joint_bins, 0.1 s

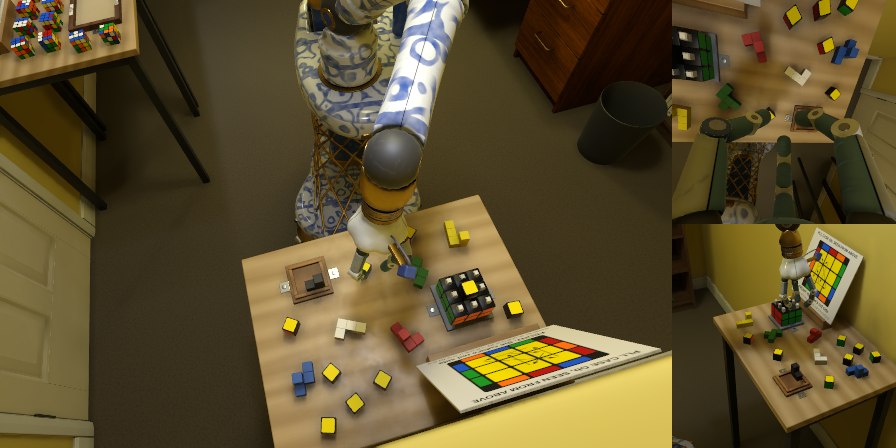R joints 145 -46 123 81 34 64 79, 620 -21 201, 13 -13 -98, -21 -97 10, 31, tips 0 -26 146, 20 11 146, -20 11 146. Torso joints 510. Camera 899 -56 879, -47 -2 -88, 9 99 -7

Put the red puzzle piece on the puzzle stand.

132 114 125 115 146 134 117 62 128 128 128 128 128 128 128 128 128 127
